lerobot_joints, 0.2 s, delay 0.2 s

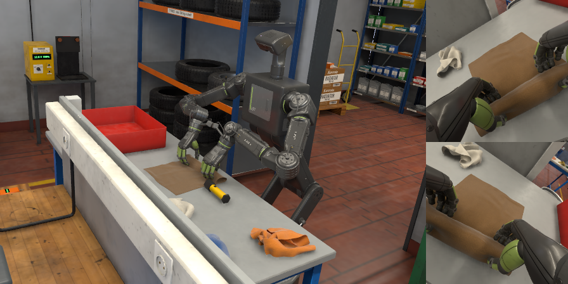R joints 53 39 -70 120 42 -82 72, 411 -76 875, -21 16 -97, 98 9 -20, 39, tips 14 19 124, 21 73 125, 4 73 125, -13 73 122, -28 74 109. L joints 50 36 -68 124 37 -92 84, 394 71 876, -19 -19 -96, -98 -8 20, 37, tips 15 -20 124, 21 -71 125, 4 -73 125, -13 -72 122, -28 -71 109. Torso joints 432. Base. Camera 1341 1493 1670, -52 -78 -36, -85 53 8
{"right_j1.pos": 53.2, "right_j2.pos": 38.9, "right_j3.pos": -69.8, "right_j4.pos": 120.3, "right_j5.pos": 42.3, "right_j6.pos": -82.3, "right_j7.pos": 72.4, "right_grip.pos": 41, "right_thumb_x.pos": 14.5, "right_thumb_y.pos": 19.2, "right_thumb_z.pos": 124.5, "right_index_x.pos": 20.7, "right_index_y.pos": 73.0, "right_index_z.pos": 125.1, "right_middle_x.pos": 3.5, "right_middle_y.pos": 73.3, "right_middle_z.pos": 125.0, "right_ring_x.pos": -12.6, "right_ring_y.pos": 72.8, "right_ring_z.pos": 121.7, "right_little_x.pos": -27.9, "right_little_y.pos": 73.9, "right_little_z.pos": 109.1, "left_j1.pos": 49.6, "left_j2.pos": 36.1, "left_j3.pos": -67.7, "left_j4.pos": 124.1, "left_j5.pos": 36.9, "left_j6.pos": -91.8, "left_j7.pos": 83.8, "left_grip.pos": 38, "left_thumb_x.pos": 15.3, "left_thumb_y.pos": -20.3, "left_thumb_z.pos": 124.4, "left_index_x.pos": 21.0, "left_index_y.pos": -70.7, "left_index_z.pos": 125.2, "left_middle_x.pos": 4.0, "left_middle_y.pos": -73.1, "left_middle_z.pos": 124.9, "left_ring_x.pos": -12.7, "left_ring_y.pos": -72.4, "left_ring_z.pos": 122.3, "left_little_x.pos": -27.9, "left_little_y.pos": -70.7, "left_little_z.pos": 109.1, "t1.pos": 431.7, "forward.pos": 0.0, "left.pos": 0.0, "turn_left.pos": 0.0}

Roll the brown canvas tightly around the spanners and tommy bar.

{"right_j1.pos": 55.5, "right_j2.pos": 36.6, "right_j3.pos": -68.3, "right_j4.pos": 113.9, "right_j5.pos": 51.5, "right_j6.pos": -84.6, "right_j7.pos": 68.5, "right_grip.pos": 16, "right_thumb_x.pos": 15.5, "right_thumb_y.pos": 34.6, "right_thumb_z.pos": 121.4, "right_index_x.pos": 20.7, "right_index_y.pos": 66.8, "right_index_z.pos": 124.1, "right_middle_x.pos": 3.8, "right_middle_y.pos": 69.2, "right_middle_z.pos": 123.9, "right_ring_x.pos": -12.7, "right_ring_y.pos": 68.5, "right_ring_z.pos": 121.7, "right_little_x.pos": -27.8, "right_little_y.pos": 69.9, "right_little_z.pos": 109.1, "left_j1.pos": 50.9, "left_j2.pos": 35.0, "left_j3.pos": -64.8, "left_j4.pos": 118.5, "left_j5.pos": 46.2, "left_j6.pos": -91.9, "left_j7.pos": 80.2, "left_grip.pos": 17, "left_thumb_x.pos": 15.3, "left_thumb_y.pos": -30.8, "left_thumb_z.pos": 122.6, "left_index_x.pos": 21.0, "left_index_y.pos": -67.2, "left_index_z.pos": 124.4, "left_middle_x.pos": 4.0, "left_middle_y.pos": -71.2, "left_middle_z.pos": 124.2, "left_ring_x.pos": -12.7, "left_ring_y.pos": -69.3, "left_ring_z.pos": 121.2, "left_little_x.pos": -27.8, "left_little_y.pos": -70.1, "left_little_z.pos": 109.1, "t1.pos": 431.6, "forward.pos": 0.1, "left.pos": 0.0, "turn_left.pos": 0.0}
